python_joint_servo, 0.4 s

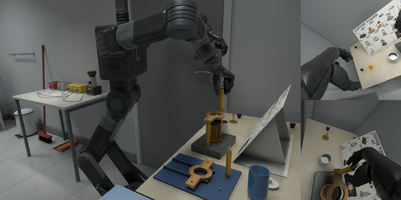R joints 103 26 -115 108 60 -45 62, 465 -10 256, 0 -1 -100, 81 58 0, 24, tips 15 27 124, 24 66 125, 6 66 125, -10 41 65, -21 40 59. L joints -30 118 36 115 97 -49 28, 450 288 417, 0 0 -100, -95 30 0, 70, tips 15 -4 124, 24 -89 126, 6 -90 126, -10 -40 66, -22 -39 59. Torso joints 375. Base. Camera 370 -1037 503, -23 94 -27, 97 23 -5
right.servo_j([1.792, 0.461, -2.012, 1.877, 1.050, -0.786, 1.086])
right.gripper.move(0.024)
right.move_thumb(0.015, 0.027, 0.124)
right.move_index(0.024, 0.066, 0.125)
right.move_middle(0.006, 0.066, 0.125)
right.move_ring(-0.010, 0.041, 0.065)
right.move_little(-0.021, 0.040, 0.059)
left.servo_j([-0.515, 2.058, 0.633, 2.000, 1.685, -0.857, 0.495])
left.gripper.move(0.070)
left.move_thumb(0.015, -0.004, 0.124)
left.move_index(0.024, -0.089, 0.126)
left.move_middle(0.006, -0.090, 0.126)
left.move_ring(-0.010, -0.040, 0.066)
left.move_little(-0.022, -0.039, 0.059)
torso.move(0.375)
base.move(0.000, 0.000, 0.000)

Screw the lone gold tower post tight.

right.servo_j([1.801, 0.482, -2.032, 1.839, 1.180, -0.658, 0.822])
right.move_middle(0.006, 0.065, 0.125)
right.move_little(-0.021, 0.039, 0.060)
left.servo_j([-0.514, 2.058, 0.633, 2.001, 1.685, -0.858, 0.496])
left.gripper.move(0.071)
left.move_ring(-0.010, -0.040, 0.065)
left.move_little(-0.021, -0.039, 0.059)
